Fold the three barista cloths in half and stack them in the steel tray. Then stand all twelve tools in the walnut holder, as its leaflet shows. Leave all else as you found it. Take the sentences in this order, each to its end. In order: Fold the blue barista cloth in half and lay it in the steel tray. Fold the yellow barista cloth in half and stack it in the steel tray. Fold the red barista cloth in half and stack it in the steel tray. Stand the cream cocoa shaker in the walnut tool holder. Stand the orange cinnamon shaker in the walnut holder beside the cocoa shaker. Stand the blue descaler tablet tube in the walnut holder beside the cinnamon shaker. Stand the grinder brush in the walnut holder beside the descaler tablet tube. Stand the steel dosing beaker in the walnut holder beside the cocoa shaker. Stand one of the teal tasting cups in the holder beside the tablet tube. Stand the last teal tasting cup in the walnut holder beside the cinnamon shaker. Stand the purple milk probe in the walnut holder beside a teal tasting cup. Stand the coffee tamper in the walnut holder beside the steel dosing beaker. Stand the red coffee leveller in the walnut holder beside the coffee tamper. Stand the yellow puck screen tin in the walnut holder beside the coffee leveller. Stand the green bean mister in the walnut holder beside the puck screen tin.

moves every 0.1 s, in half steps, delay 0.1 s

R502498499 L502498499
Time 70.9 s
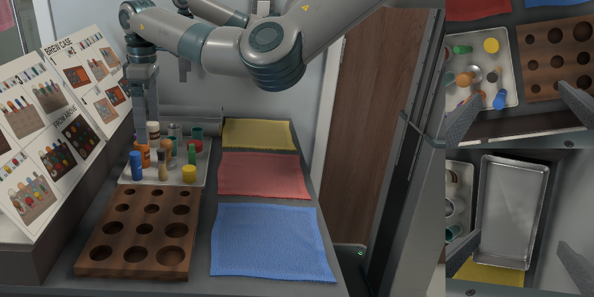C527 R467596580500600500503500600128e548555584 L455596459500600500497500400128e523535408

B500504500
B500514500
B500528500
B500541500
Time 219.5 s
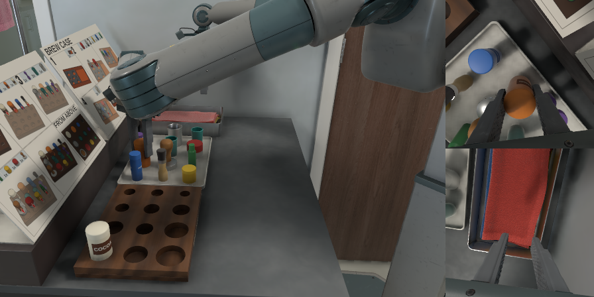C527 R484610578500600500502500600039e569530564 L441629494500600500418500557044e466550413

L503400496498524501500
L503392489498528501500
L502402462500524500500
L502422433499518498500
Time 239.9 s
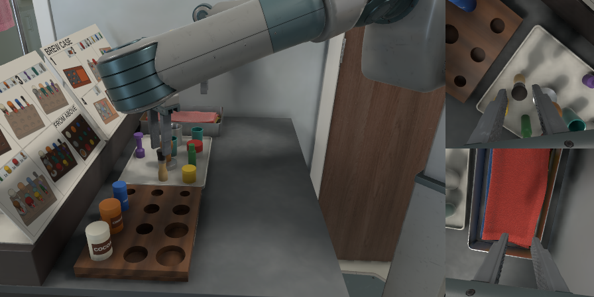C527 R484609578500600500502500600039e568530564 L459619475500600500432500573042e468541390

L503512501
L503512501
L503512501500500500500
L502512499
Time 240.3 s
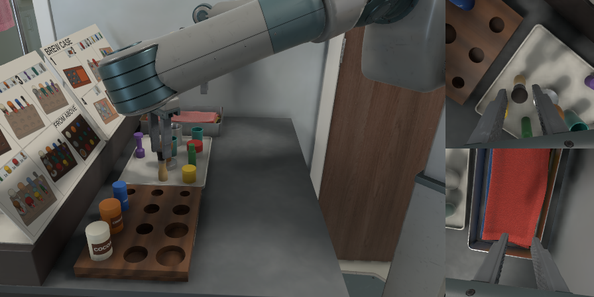C527 R484610578500600500502500600039e568530564 L459621475500600500432500573042e468542391

L502512499
L502512499
L504514500
L504514500
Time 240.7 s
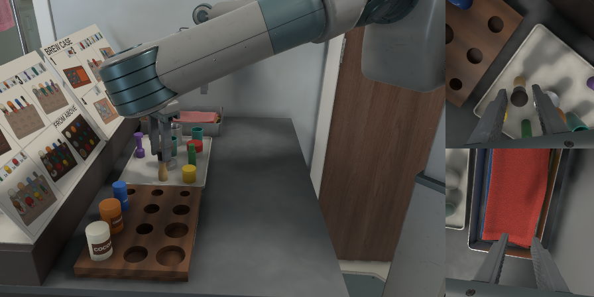C527 R484609578500600500502500600039e568530564 L459624475500600500432500573042e469543391

L504512500
L503512501
L502512499
L502512499
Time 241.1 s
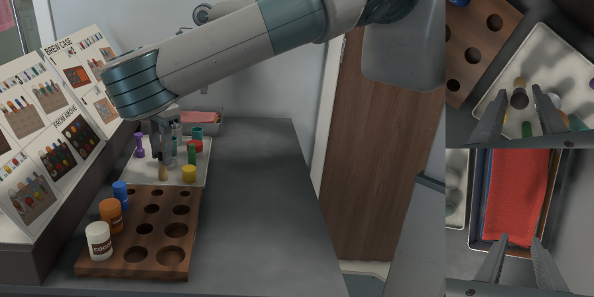C527 R484609578500600500502500600039e568530564 L459626475500600500432500573042e469544391

L502512499
L502512499
hold
hold
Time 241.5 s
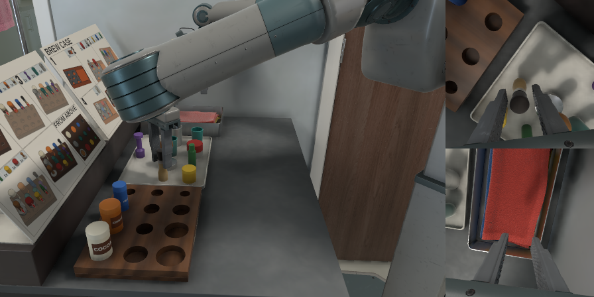C527 R484609578500600500502500600039e568530564 L459629475500600500432500573042e469545392

hold
hold
L503498501500500500495
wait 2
L503496501500500500495
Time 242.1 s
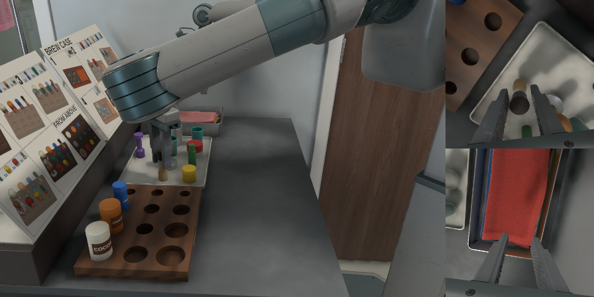C527 R484609578500600500502500600039e568530564 L459629475500600500432500573037e469545392

hold
L504496500500500500495
L504498498
L502498499500500500495
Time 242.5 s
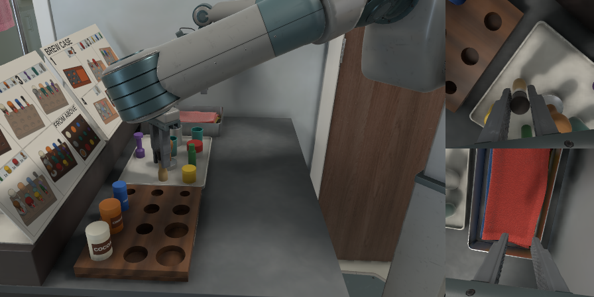C527 R484609578500600500502500600039e568530564 L459629475500600500432500573027e469545392

L502498499
hold
hold
L502498499500500500495
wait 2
L503484501e495490503
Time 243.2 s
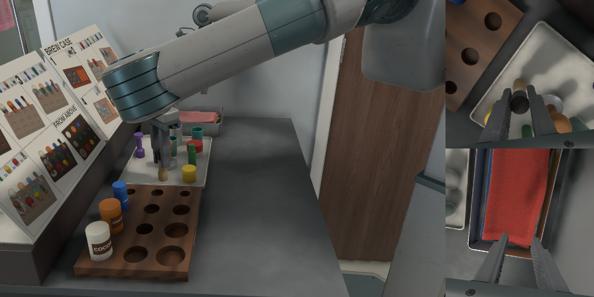C527 R484609578500600500502500600039e568530564 L459629475501600500432500573026e469545392

L503466501
L502440499
L498426492498498501500
L484426470
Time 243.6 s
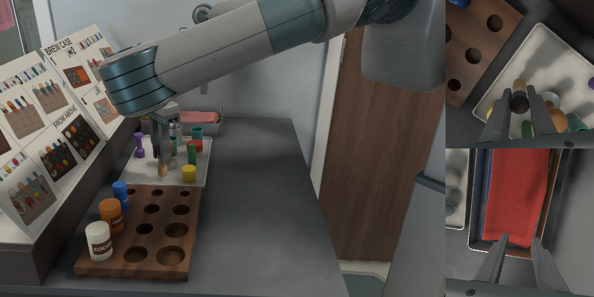C527 R484610578500600500502500600039e568530564 L459621475500600500431500573026e468541391

L466442446
L449464425500500500500
L443482413
L442492411
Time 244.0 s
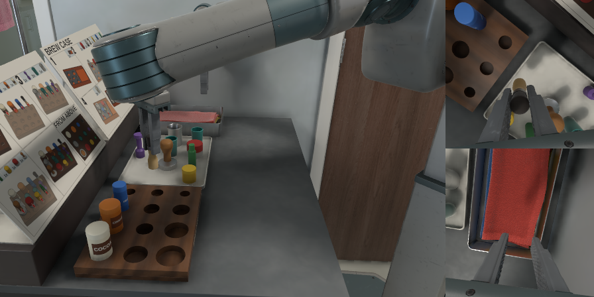C527 R484609578500600500502500600039e568530564 L451614464500600500431500572026e469532382

L445496416
L452504430
L463514445
L478522464
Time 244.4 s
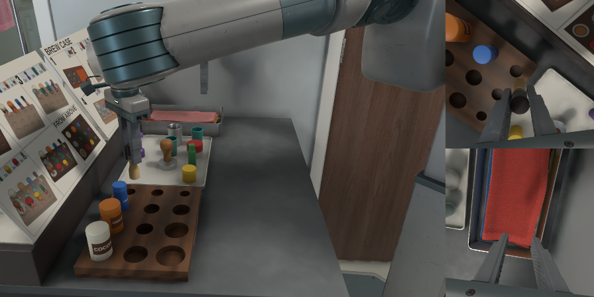C527 R484609578500600500502500600039e568530564 L443615452500600500431500572026e472525375

L491526480
L498518492
hold
L503500501
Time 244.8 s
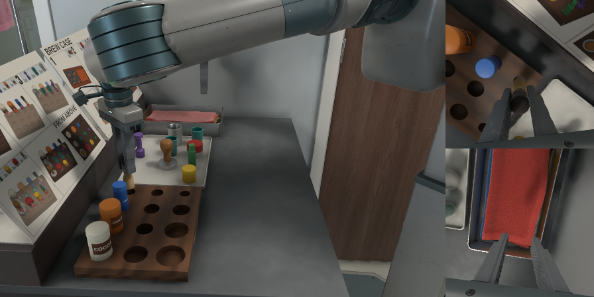C527 R484610578500600500502500600039e568530564 L441619449500600500431500573026e472525374

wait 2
L503500501
L503504501
L504508500
L504510498
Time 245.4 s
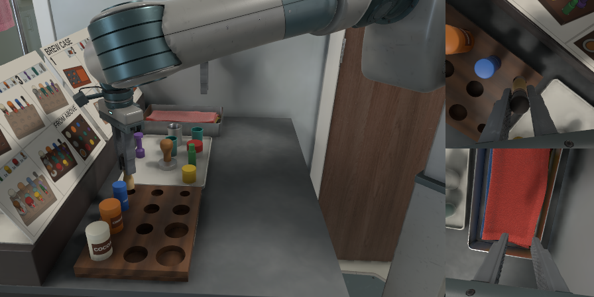C527 R484609578500600500502500600039e568530564 L441620449500600500431500573026e472526374

L504510498
L502510499
L503510501
L503510501
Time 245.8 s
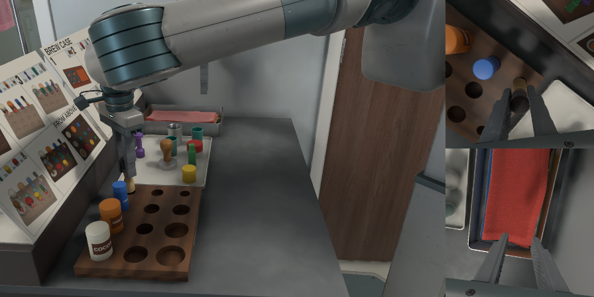C527 R484609578500600500502500600039e568530564 L441622449500600500431500572026e472527375

L504508500
L504508498
L504508498
L502510499
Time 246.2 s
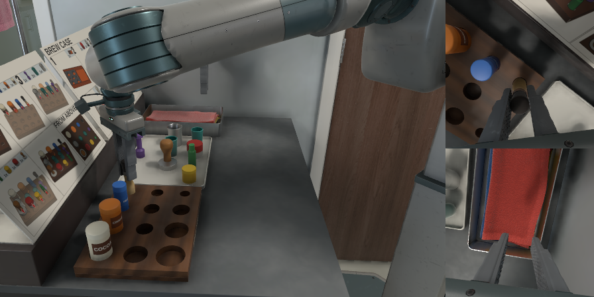C527 R484609578500600500502500600039e568530564 L442624449500600500431500573026e472527375

L503510501
L503510501
L502508499
L502508499
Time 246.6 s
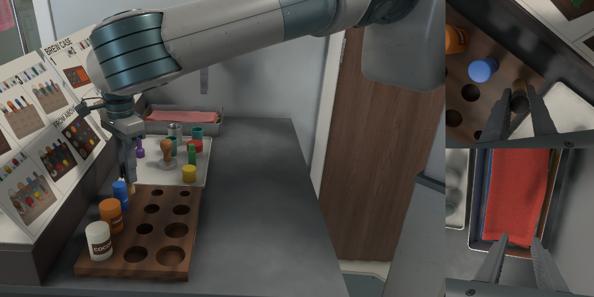C527 R484610578500600500502500600039e568530564 L442626449500600500431500573026e472528375

L502508499
L502496499
hold
hold
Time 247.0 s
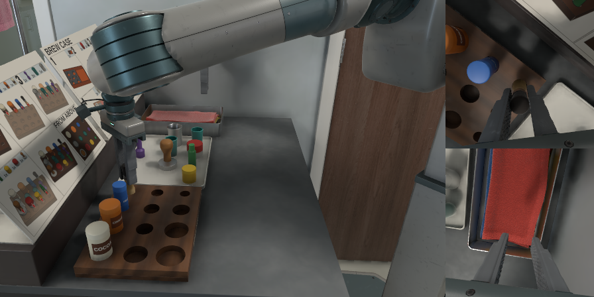C527 R484609578500600500502500600039e568530564 L441626449500600500431500573026e472529375

hold
L504498500
hold
L504498500500500500516
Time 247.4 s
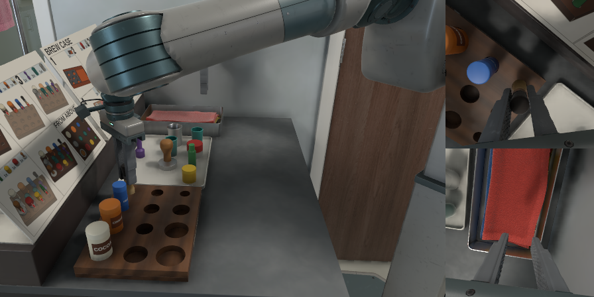C527 R484610578500600500502500600039e568530564 L441626449500600500431500572026e472529375

hold
hold
hold
hold
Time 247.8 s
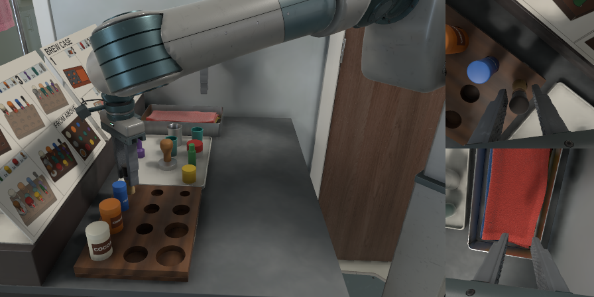C527 R484609578500600500502500600039e568530564 L442626449500600500431500573042e472529375

hold
L502480499
L503462501
L504434503501500502500
L506420511501500502503
L512426539
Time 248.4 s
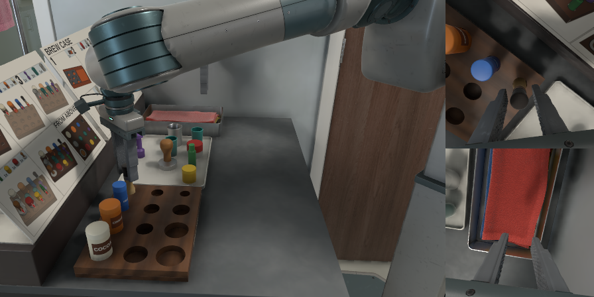C527 R484610578500600500502500600039e568530564 L442620449500600500431500573042e472525374

L522446573500500500504
L529472603
L533488617500500500503
L534498620
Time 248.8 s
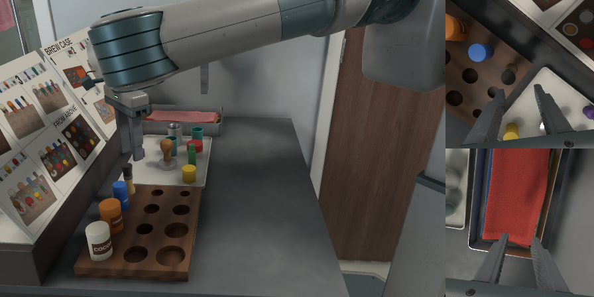C527 R484609578500600500502500600039e568530564 L445612461500600500431500573052e469532383

L536500619500500500504
L536500619
L536502619500500500503
L534502620
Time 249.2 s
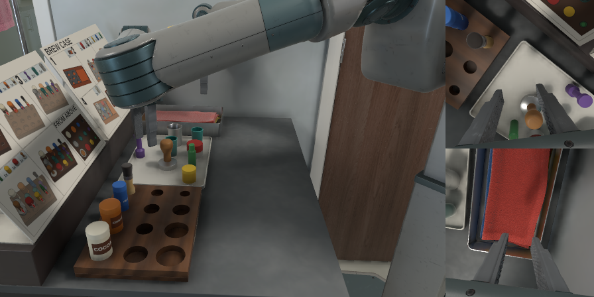C527 R484609578500600500502500600039e569530564 L450612481500600500431500572059e466543400

L534502620501500502504
L533502621
L534502620
L534500620
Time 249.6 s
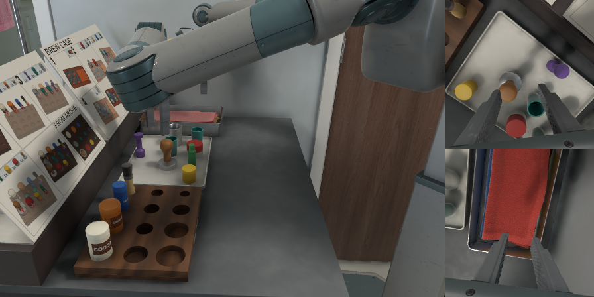C527 R484610578500600500502500600039e569530564 L455613502500600500431500572062e465551420

L533498621
L528498617
L523500608e513506614
L517514584
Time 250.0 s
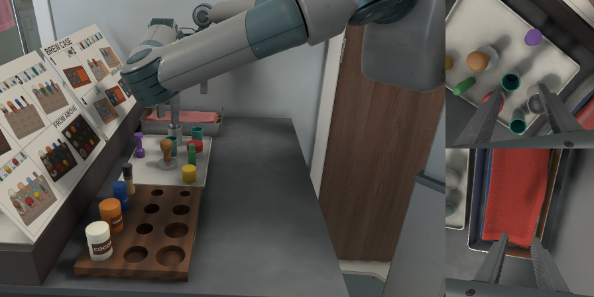C527 R484610578500600500502500600039e569530564 L459613522500600500431500572062e466554439

L512528559
L508538532
L506536515
L505524504
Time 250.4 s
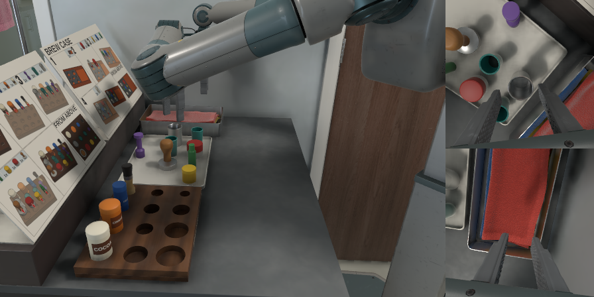C527 R484610578500600500502500600039e568530564 L461618532500600500431500572062e468556447

L503510501500500500500
hold
hold
hold
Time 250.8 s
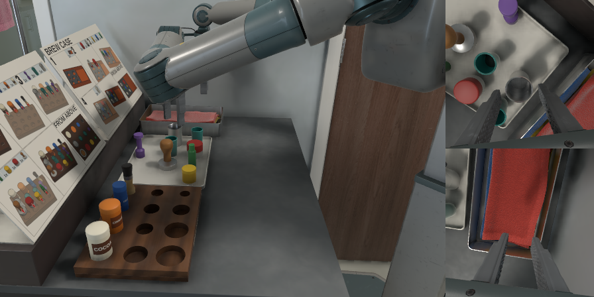C527 R484610578500600500502500600039e569530564 L461620532500600500431500572062e469557447

L504498498
L504502498
L504508498
L504510498
L504512498
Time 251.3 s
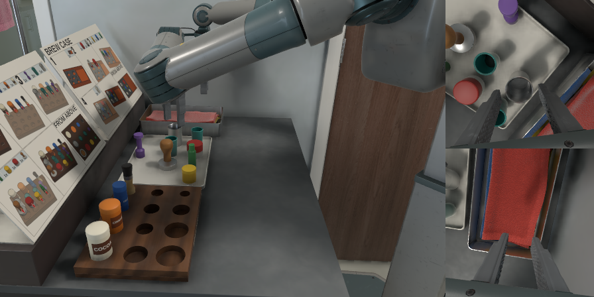C527 R484609578500600500502500600039e568530564 L461622532500600500431500572062e469557447

L504512498
L504512498
L504512498
L502512499
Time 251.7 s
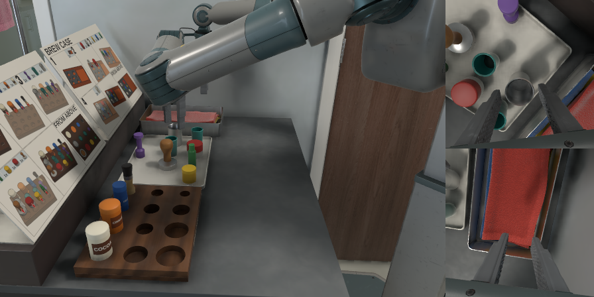C527 R484610578500600500502500600039e568530564 L461624532500600500431500572062e470558447

L502514499
L503514501
L504512500
L504512500
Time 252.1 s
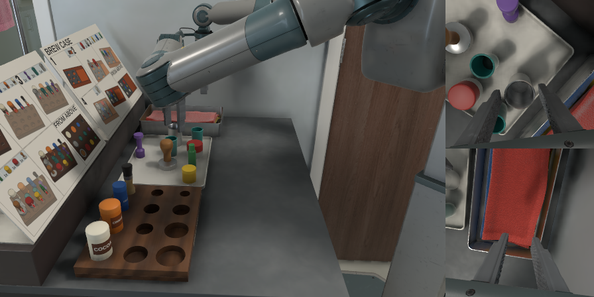C527 R484610578500600500502500600039e568530564 L461627532500600500431500573062e470559447

L502512499
L502512499
L502512499
L503512501
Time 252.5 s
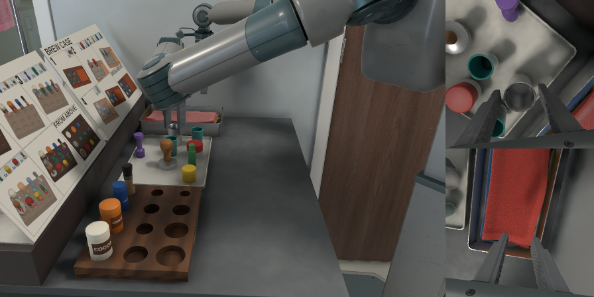C527 R484610578500600500502500600039e568530564 L461629531500600500431500573062e471560447

L503512501
L503512501
L504512498
L504512498
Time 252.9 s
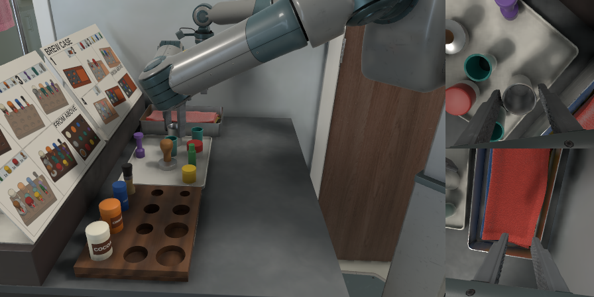C527 R484610578500600500502500600039e568530564 L461632532500600500431500573062e471561447

L502510499
L502504499
hold
hold
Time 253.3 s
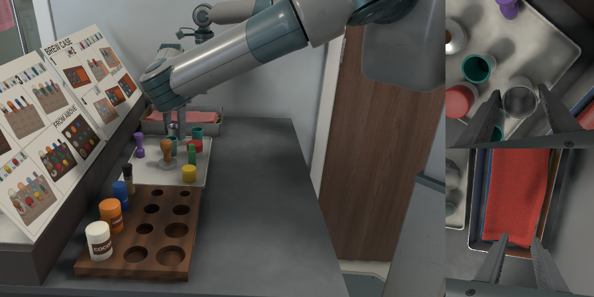C527 R484610578500600500502500600039e568530564 L461633532500600500431500572062e472562447

L502498499500500500495
hold
L503498501500500500495
hold
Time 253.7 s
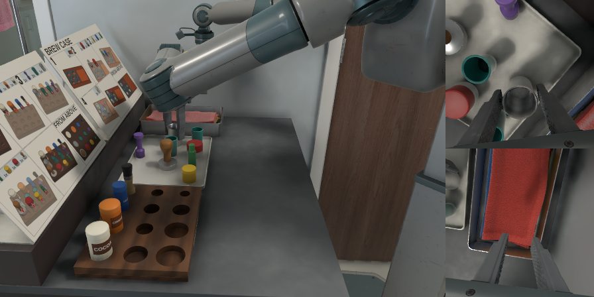C527 R484610578500600500502500600039e568530564 L461633532500600500431500572052e472562447

L503496501500500500495
hold
L502496499500500500495
hold
hold
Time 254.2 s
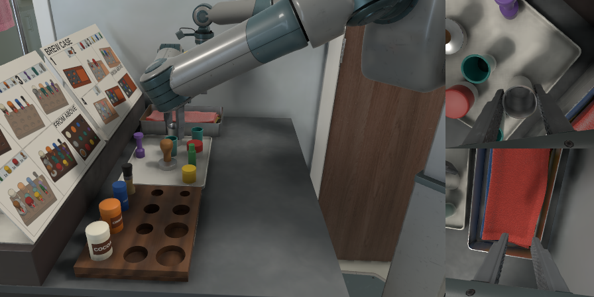C527 R484610578500600500502500600039e568530564 L461633532500600500431500572050e472562447

hold
L504480498
L504462498
L503436501
L504416498
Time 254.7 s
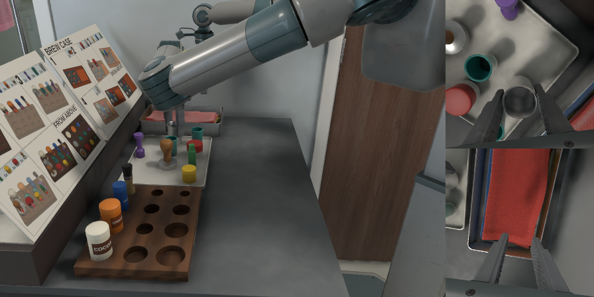C527 R484610578500600500502500600039e568530564 L461629531500600500431500572050e471560446

L504396495
L503388485
L501402456
L500424425
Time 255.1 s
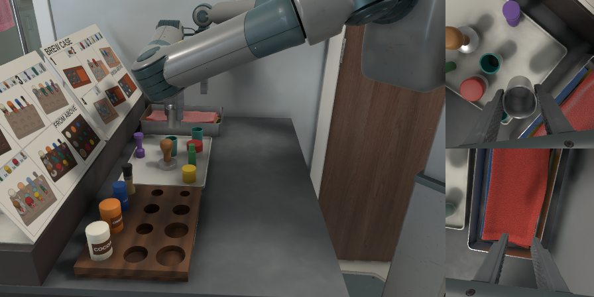C527 R484610578500600500502500600039e568530564 L461610528499600500431499572050e467553444

L500456397
L499478382
L500492376
L498496376
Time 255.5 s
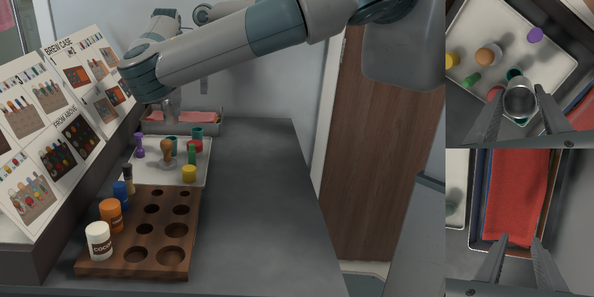C527 R484609577500600500502500600039e568530564 L461606511499600501431499572050e464550427

L499498375
L499498375
L499498375
L498496376
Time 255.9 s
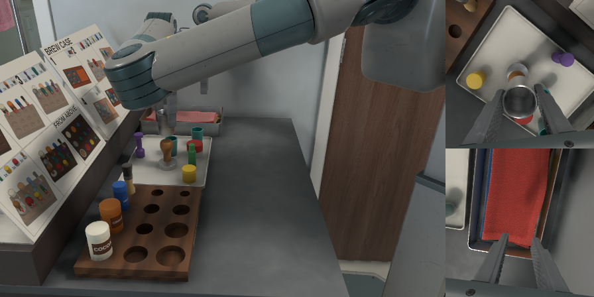C527 R484609578500600500502500600039e569530564 L460607491500600500431499573050e465545405

L498498376
L498496376
L498496376
L499496375
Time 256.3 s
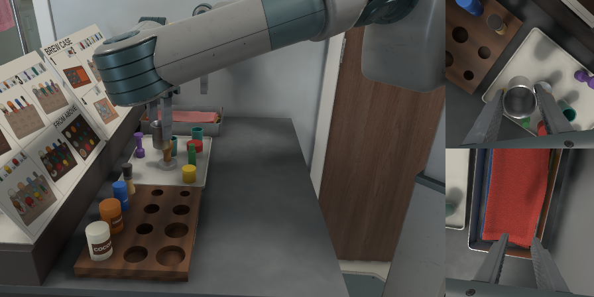C527 R484609578500600500502500600039e568530564 L459607470500600500431500572050e469534385

L500496376
L500496376
L499496377
L498496376
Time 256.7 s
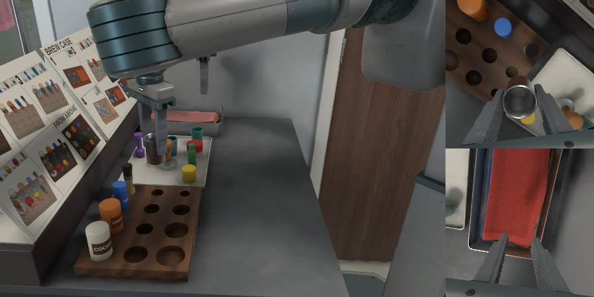C527 R484609578500600500502500600039e568530564 L459607449500600500431500573050e475517368

L498496376
L498496376
L499496375e549398457
L499496375e551408460
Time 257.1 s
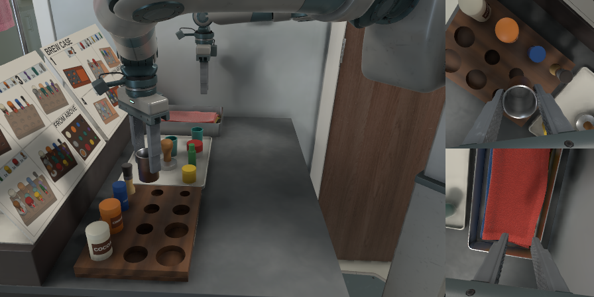C527 R484609578500600500502500600039e568530564 L458607428500600500431500573050e483497359

L498496376
L498496376
L498500376
L500508379
